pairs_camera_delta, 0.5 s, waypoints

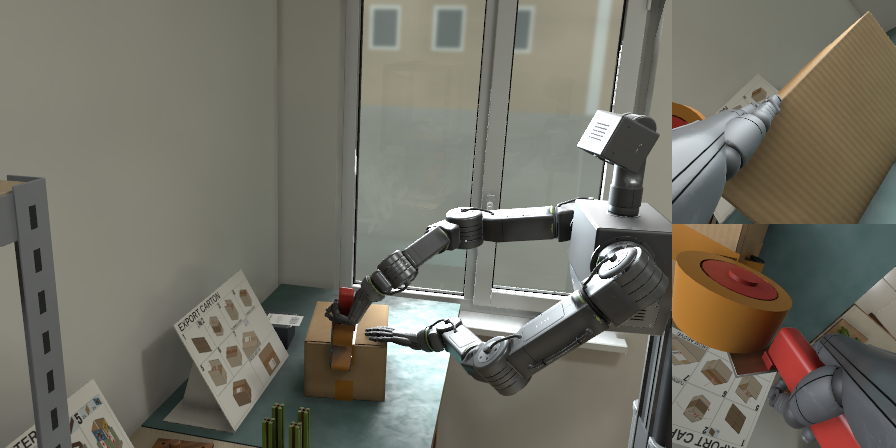R -19 209 1568, -95 4 31, 5 100 2, 0, tips 18 39 100, 15 48 104, 5 22 76, -6 14 70, -14 19 68. L 149 352 1754, -44 77 46, 75 60 -29, 25, tips 46 -87 62, 23 -120 81, 4 -129 85, -15 -122 82, -33 -103 72. Base. Camera 1714, 2 -96 -26

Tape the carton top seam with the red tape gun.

R: position x=-1 y=-4 z=-8 rotation rx=+2.8 ry=-0.4 rz=-0.4 grip=+1 thumb thumb_x=-7 thumb_y=+11 thumb_z=-5 index index_x=+1 index_y=-14 index_z=-5 middle middle_x=+0 middle_y=-3 middle_z=-4 ring ring_x=+0 ring_y=-3 ring_z=-8 little little_x=+3 little_y=+1 little_z=-1 | L: position x=+0 y=+5 z=+1 rotation rx=-0.3 ry=+0.2 rz=-1.1 grip=-14 thumb thumb_x=+0 thumb_y=+0 thumb_z=+0 index index_x=-1 index_y=+6 index_z=+6 middle middle_x=+0 middle_y=+2 middle_z=+3 ring ring_x=-1 ring_y=+4 ring_z=+3 little little_x=-1 little_y=-3 little_z=-6 | base forward=+0 left=+0 turn_left=+0.0
